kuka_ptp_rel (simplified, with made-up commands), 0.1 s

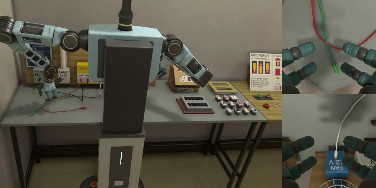R joints 0 51 -14 138 45 -103 -46, 352 -250 177, 17 -1 -99, 0 100 -1, 39, tips 19 -28 112, 19 28 112, -19 28 112, -19 -28 112. L joints -12 100 -43 131 37 -48 106, 266 403 65, 15 18 -97, -75 -63 -23, 36, tips 19 26 111, 19 -26 111, -19 -26 111, -19 26 111. Torso joints 778. Base. Camera -1074 146 874, 85 -19 -49, -16 -98 10

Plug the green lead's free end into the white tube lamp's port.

L: PTP_REL {A1 -0.06, A2 1.61, A3 -2.34, A4 -1.47, A5 0.08, A6 3.79, A7 2.06}
L: GRIP(36.1)
